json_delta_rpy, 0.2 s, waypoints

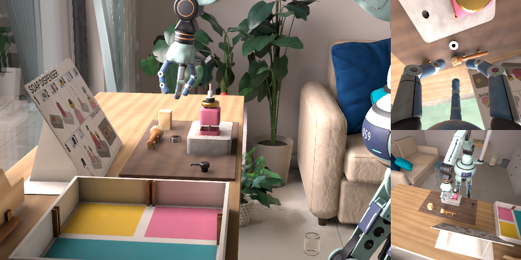R 577 -264 166, 14 -6 -99, 90 43 10, 47, tips 0 -32 147, 27 16 147, -27 16 147. Base. Camera 874 1455 537, -19 -94 -27, -98 20 1

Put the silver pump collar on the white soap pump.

{"arm": {"position": {"x": 3.0, "y": -2.2, "z": -52.1}, "rotation": {"roll": 0.2, "pitch": 4.1, "yaw": 18.0}, "thumb": {"thumb_x": 0.0, "thumb_y": -0.1, "thumb_z": 0.0}, "index": {"index_x": 0.1, "index_y": 0.1, "index_z": -0.1}, "middle": {"middle_x": -0.1, "middle_y": 0.0, "middle_z": -0.1}}, "base": {"forward": -0.1, "left": 0.1, "turn_left": 0.0}}
